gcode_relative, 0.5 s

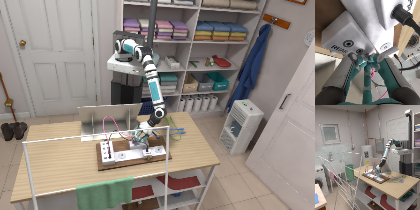R 647 260 83, 30 -53 -79, 39 -69 61, 11, tips 0 -10 145, 10 -2 145, 8 12 146, -9 12 147, -10 -2 145. Base. Camera 1650 431 1096, -82 -5 -57, -14 98 12

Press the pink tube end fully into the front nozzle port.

G91 G1 X1.1 Y1.4 Z7.6 A0.0 B0.0 C0.0 S29.0
M100 (thumb) 0.0 -16.2 3.2
M100 (index) 16.8 -5.2 3.8
M100 (middle) 10.3 14.1 4.5
M100 (ring) -9.8 14.4 4.6
M100 (little) -16.9 -5.2 3.9
